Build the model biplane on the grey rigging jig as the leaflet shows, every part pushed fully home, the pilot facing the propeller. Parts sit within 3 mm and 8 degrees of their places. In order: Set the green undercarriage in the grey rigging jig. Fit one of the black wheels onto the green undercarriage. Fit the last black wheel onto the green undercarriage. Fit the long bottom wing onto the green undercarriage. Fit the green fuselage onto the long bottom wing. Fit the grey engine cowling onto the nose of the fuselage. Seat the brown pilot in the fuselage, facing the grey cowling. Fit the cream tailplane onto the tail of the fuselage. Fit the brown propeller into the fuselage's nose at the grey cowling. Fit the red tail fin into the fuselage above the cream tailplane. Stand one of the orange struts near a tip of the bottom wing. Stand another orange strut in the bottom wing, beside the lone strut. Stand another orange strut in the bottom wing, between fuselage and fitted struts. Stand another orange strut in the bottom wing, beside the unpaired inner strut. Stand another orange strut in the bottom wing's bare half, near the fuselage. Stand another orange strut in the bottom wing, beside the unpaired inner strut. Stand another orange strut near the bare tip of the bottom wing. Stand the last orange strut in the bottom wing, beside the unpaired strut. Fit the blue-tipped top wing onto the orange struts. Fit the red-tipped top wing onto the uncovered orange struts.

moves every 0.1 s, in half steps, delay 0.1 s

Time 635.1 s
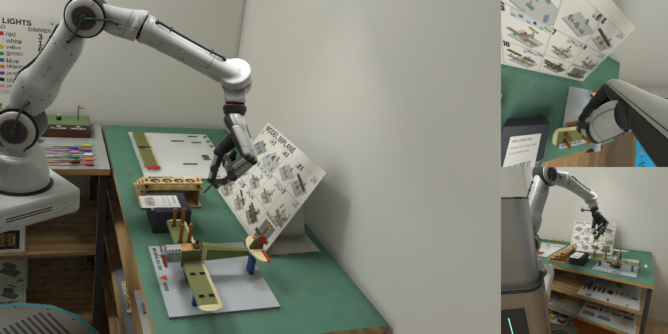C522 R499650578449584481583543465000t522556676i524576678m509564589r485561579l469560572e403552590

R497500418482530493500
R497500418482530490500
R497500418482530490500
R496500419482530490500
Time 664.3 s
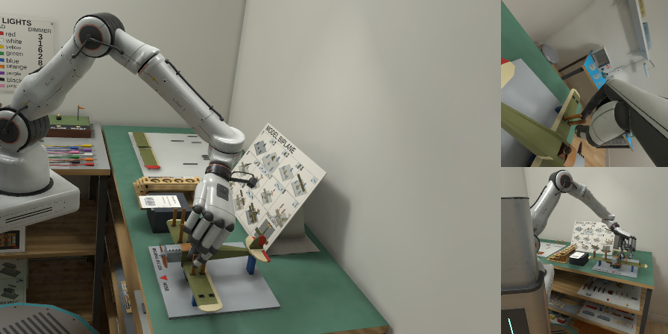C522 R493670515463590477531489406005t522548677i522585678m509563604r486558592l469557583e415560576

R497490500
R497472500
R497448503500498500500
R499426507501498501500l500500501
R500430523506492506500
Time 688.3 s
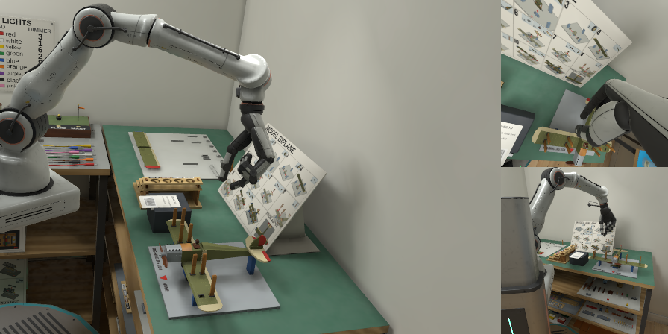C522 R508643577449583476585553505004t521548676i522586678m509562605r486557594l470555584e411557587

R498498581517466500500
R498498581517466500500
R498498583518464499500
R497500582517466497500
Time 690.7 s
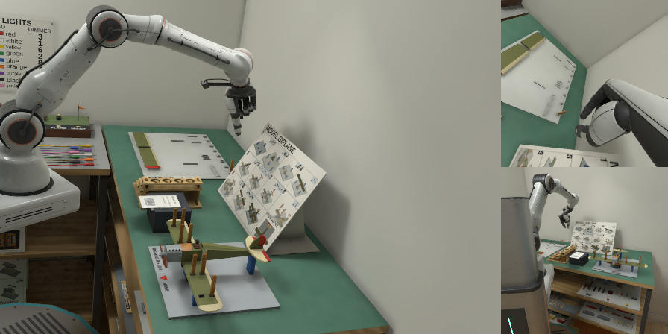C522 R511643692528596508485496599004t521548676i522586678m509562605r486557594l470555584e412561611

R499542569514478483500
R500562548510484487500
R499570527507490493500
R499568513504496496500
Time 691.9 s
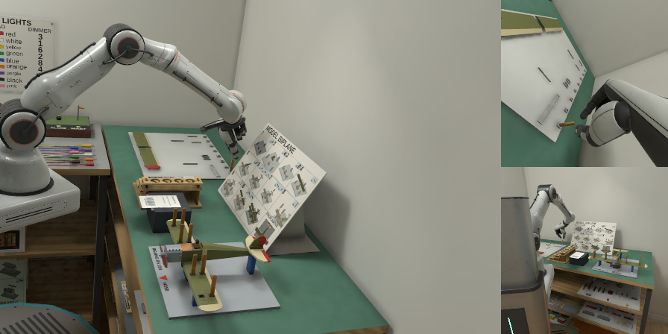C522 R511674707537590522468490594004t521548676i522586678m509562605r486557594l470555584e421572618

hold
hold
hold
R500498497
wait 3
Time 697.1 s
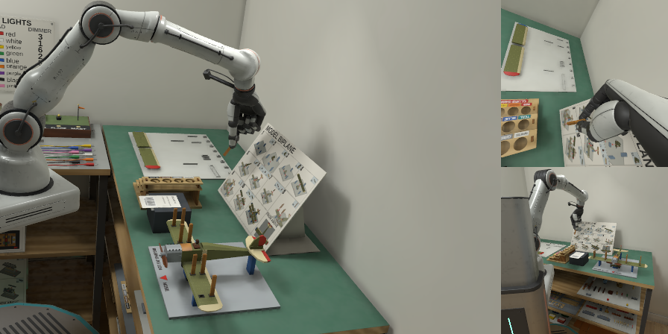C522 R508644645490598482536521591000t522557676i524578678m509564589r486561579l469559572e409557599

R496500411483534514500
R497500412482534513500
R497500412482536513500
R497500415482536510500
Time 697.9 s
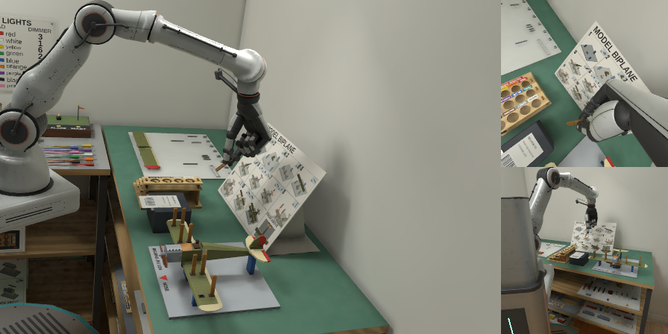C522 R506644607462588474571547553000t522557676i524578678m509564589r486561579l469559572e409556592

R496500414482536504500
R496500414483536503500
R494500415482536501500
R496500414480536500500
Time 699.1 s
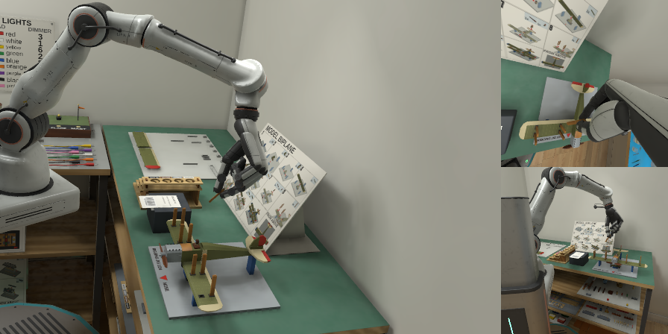C522 R504644552445582483581547464000t522557676i524578678m509564589r486561579l469559572e409556581

R492500418480532489500
R492500418480532489500
R492500418479532487500
R492498421479532487500
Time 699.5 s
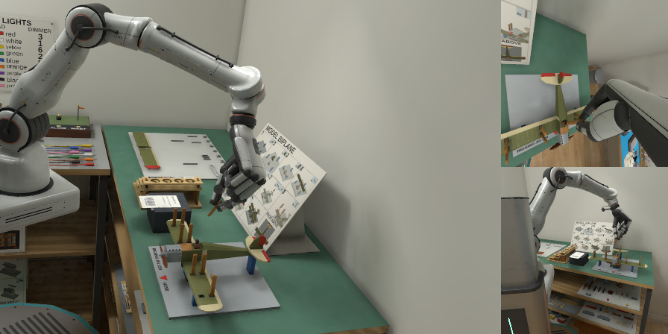C522 R502644534449585485572533439000t522557676i524578678m509564589r486561579l469559572e409556578

R492498421477530486500
R492500421476530484500
R492500424476530484500
R492500424477530486500
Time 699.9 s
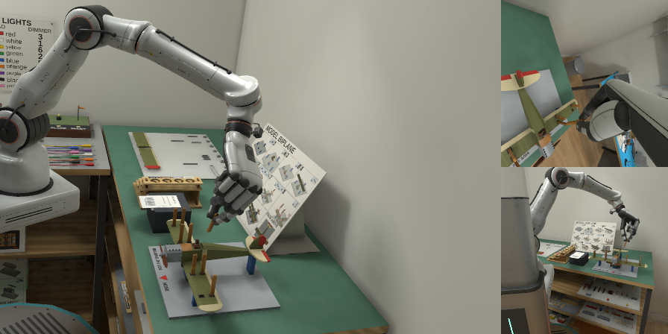C522 R501644516455588483557514419000t522557676i524578678m509564589r486561579l469559572e410557575

R492502424479528484500
R492508426479528484500
R492524435480526486500
R494546446483520489500
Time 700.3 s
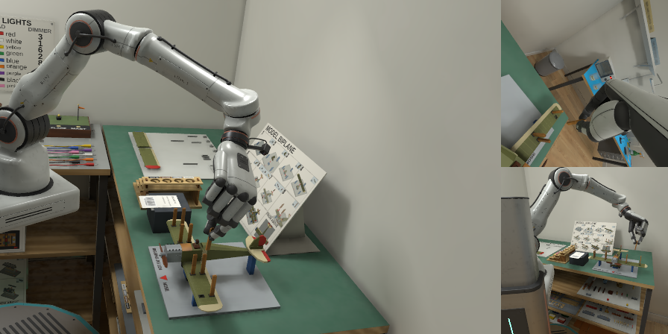C522 R500646500461590480539496408000t522557676i524578678m509564589r486561579l469559572e413560571

R496558465487514493500
R499560482492508497500
R499556493
R497552497
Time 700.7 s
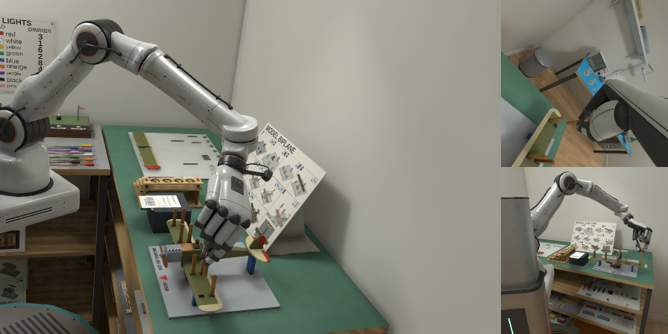C522 R500659495462590478532490406000t522557676i524578678m509564589r486561579l469559572e417564569

R497542500499500499500
R499536501
R499520501
hold
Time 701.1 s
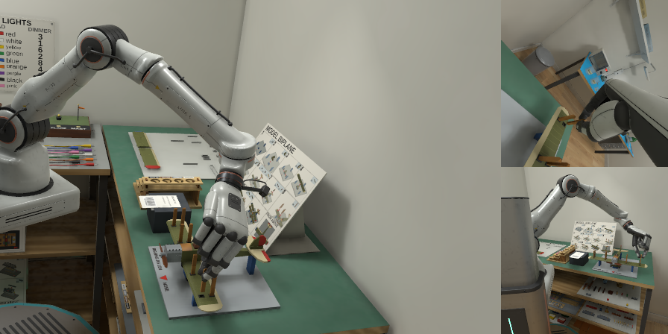C522 R500667494463590477532489406000t522557676i524578678m509564589r486561579l469559572e420566568

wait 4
R499498501
R499498504
hold
R499498501
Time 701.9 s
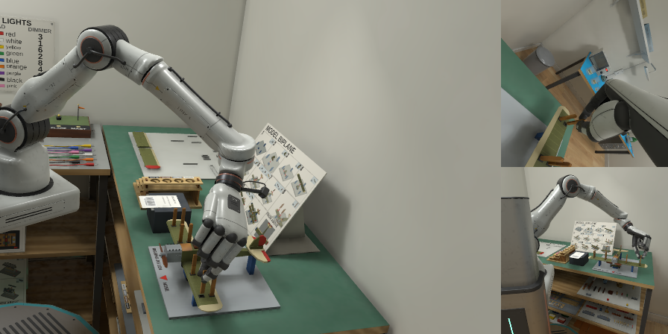C522 R500667495463590477532489406000t522557676i524578678m509564589r486561579l469559572e420566568

hold
hold
R499502501
R499506501500502497500
hold
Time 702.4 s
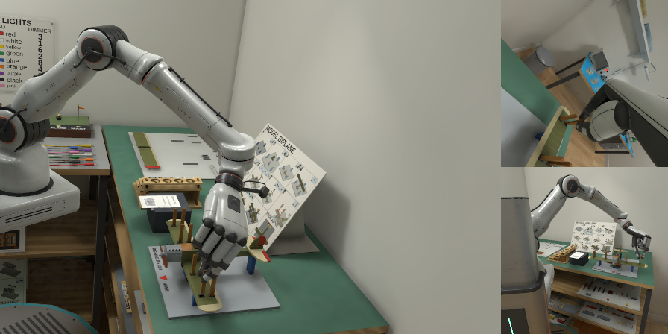C522 R500667495463590477531489406000t522557676i524578678m509564589r486561579l469559572e420566568

hold
hold
R497500500
R497502500
hold
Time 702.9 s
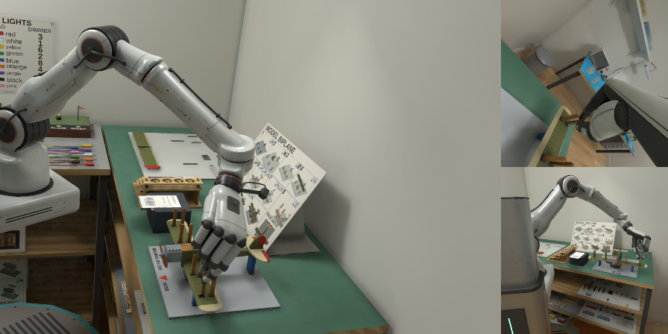C522 R500668495464590477531489406000t522557676i524578678m509564589r486561579l469559572e420566568

hold
R499500501
R499502501
R499502501
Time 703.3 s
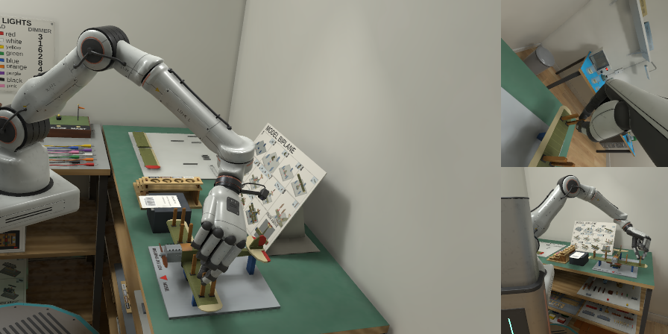C522 R500669495464590477531489406000t522557676i524578678m509564589r486561579l469559572e420567568

R499502501
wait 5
R499498501
R499494501
hold
hold
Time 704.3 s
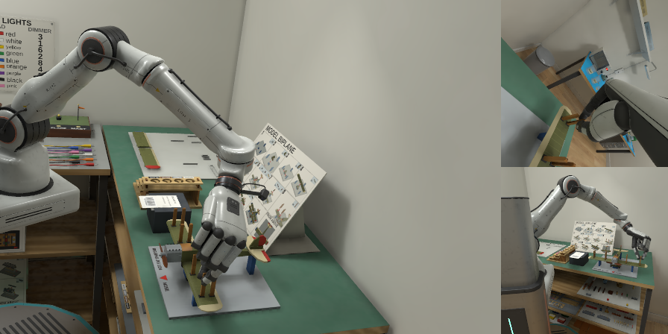C522 R500668495464590477531489406000t522557676i524578678m509564589r486561579l469559572e420566568

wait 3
R497496503
R497498503
R499500501
R500504500
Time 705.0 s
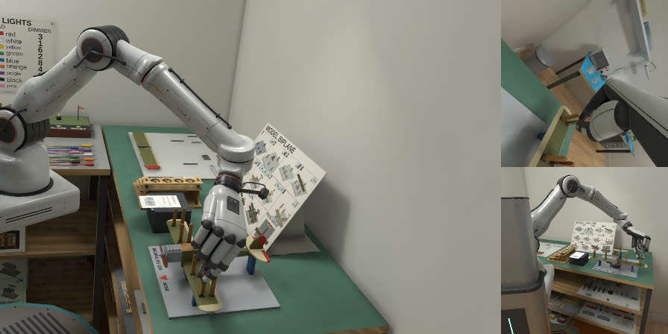C522 R500668495464590477531489406000t522557676i524578678m509564589r486561579l469559572e420566568

hold
R499502501
hold
hold
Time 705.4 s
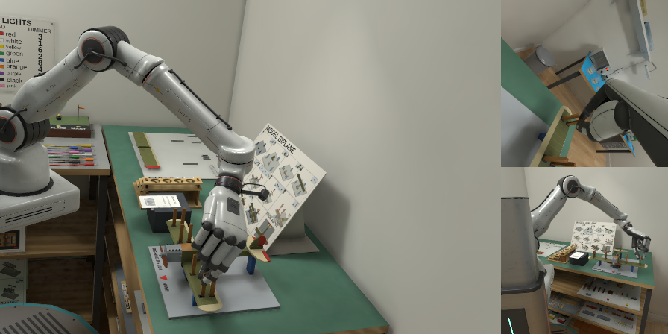C522 R500669495464590477531489406000t522557676i524578678m509564589r486561579l469559572e420567568

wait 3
R497498500
R496494501
hold
R499496501
hold
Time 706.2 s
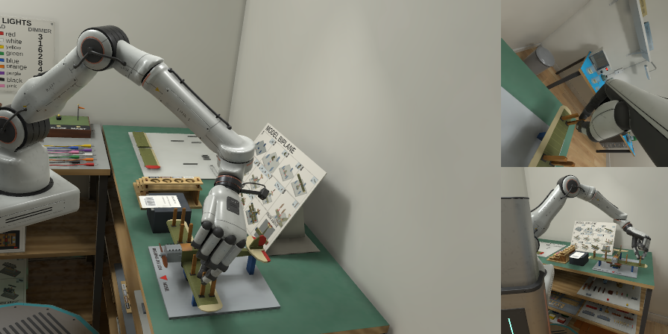C522 R500668495464590477531489406000t522557676i524578678m509564589r486561579l469559572e420566568

hold
R499498501
hold
R500498503
hold
R499500501t504515495i502484494
R497502500
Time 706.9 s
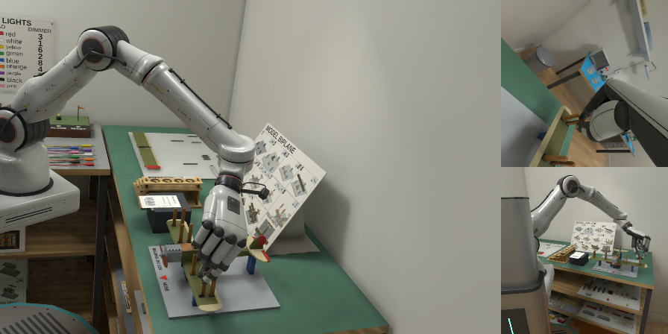C522 R500668495464590477531489406000t522557676i523578678m509564589r486561579l469559572e420566568

R497504500
R499502501
hold
hold
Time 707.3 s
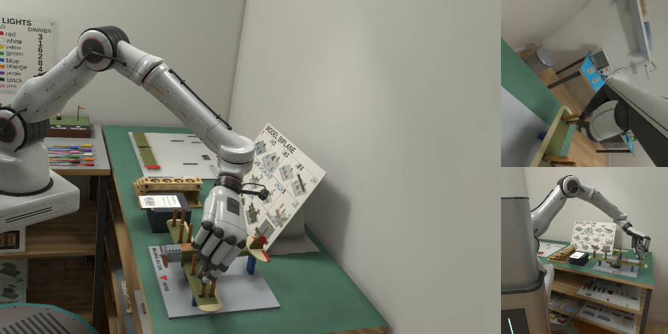C522 R500669495464590477531489406000t523557676i523578678m509564589r486561579l469559572e420567568

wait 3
R499498501
R499496501
R497496500
hold
hold
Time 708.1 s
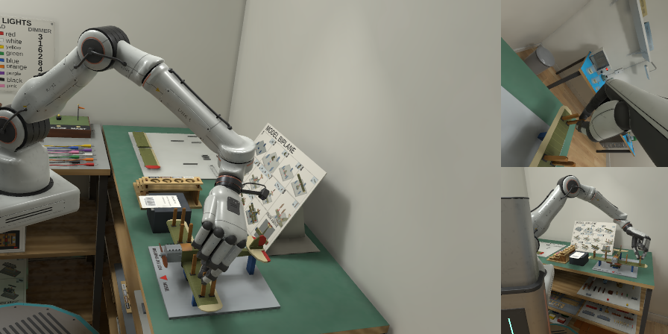C522 R500668495464590477531489406000t523557676i523577678m509564589r486561579l469559572e420566568

R499498501
hold
R496496501t502515495
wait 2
R497500500
hold
R497502500
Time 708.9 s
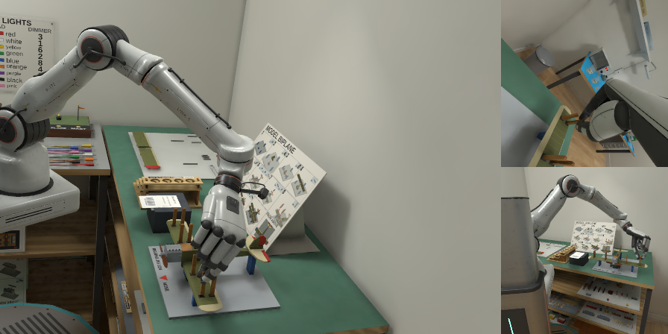C522 R500668495464590477531489406000t523557676i523577678m509564589r486561579l469559572e420566568

R499504501
hold
hold
hold
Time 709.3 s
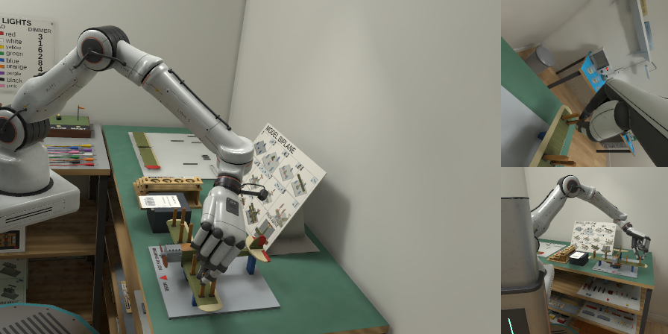C522 R500669495464590477531489406000t523557676i523577678m509564589r486561579l469559572e420566568

hold
hold
hold
R499500501
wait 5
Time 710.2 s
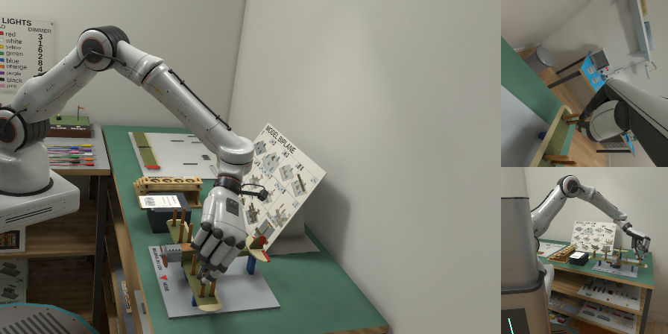C522 R500669495464590477531489406000t523557676i523577678m509564589r486561579l469559572e420566568

hold
R497504500
R497508500
R499506501
R499500501
hold
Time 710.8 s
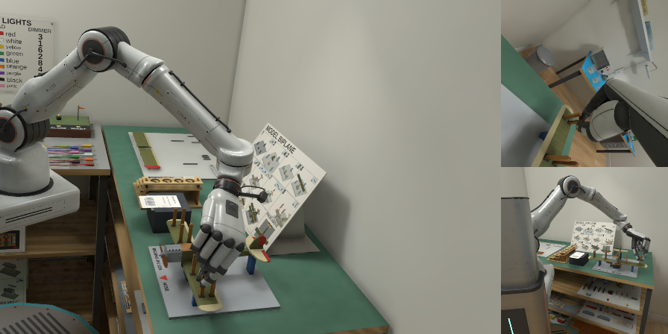C522 R500670495464590477531489406000t522557676i523577678m509564589r486561579l469559572e420567568

hold
Rt501515495
hold
hold
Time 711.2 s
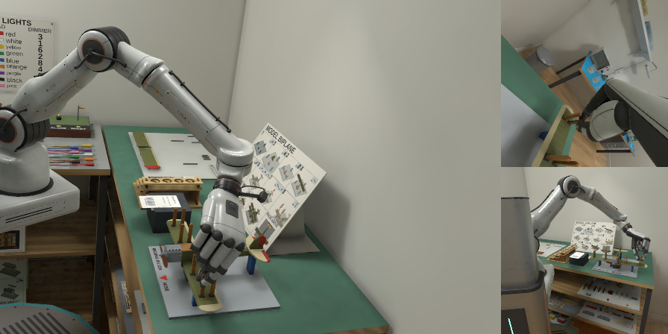C522 R500670495464590477531489406000t522557676i523577678m509564589r486561579l469559572e420567568

Rt501508497i501492497
Rt501500500i500499500
Rt500499500i500501500
Rt500499500i500502500
Rt500498500i500502500
Rt500498500i499503500
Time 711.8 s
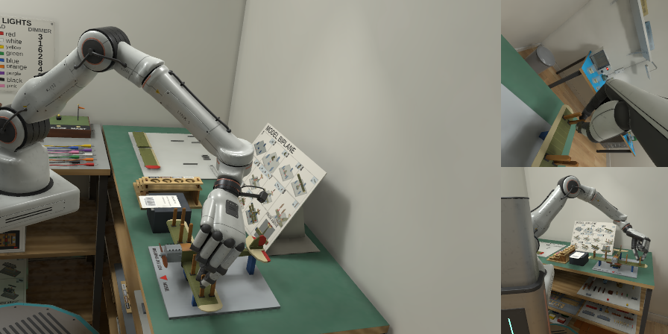C522 R500670495464590477531489406000t522555676i523580678m509564589r486561579l469559572e420567568

Rt500494500i499505500m500498506r500497504l501498505
Rm500499506r500496505l500498504
Rm500499511r500498509l501498508
Rm499500506r500500506l501499504
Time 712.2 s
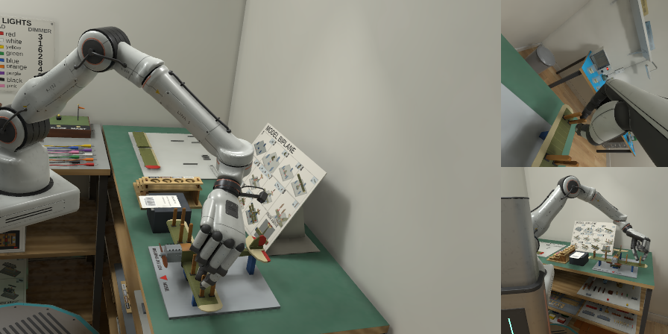C522 R500670495464590477531489406003t522549676i522585678m509563594r486558584l469557576e420567568

Rt500499500m499501505r500500503
Rm500500503r500500503l500500502
Rm500500503
Rm500500503r500500503l500500502
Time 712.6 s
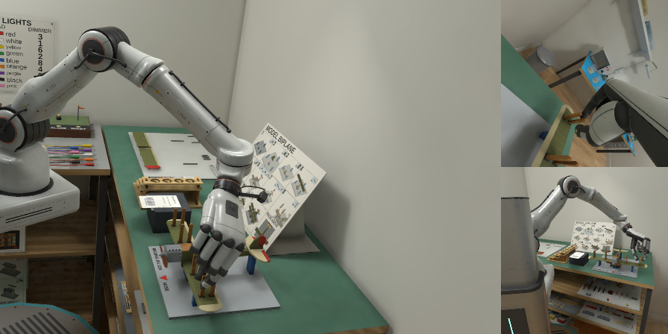C522 R500670495464590477531489406004t522548676i522585678m509562602r486558590l469556581e420567568

Rm500500503r500500503l501500502
R499492501r500499502l501500502
R499480501
R499464501l500499501
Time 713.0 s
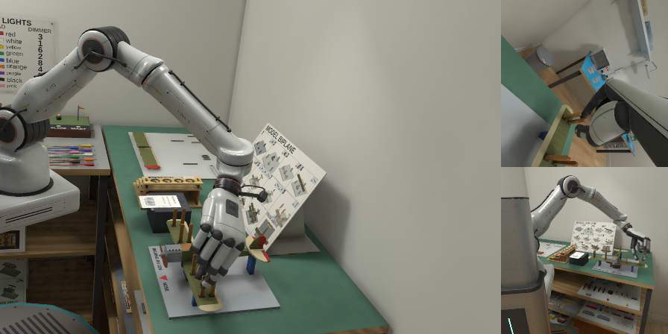C522 R500669495464590477531489406004t522548676i522585678m509562605r486557594l470556584e420566568

R499452501
R499452501
R499460501
R497474500
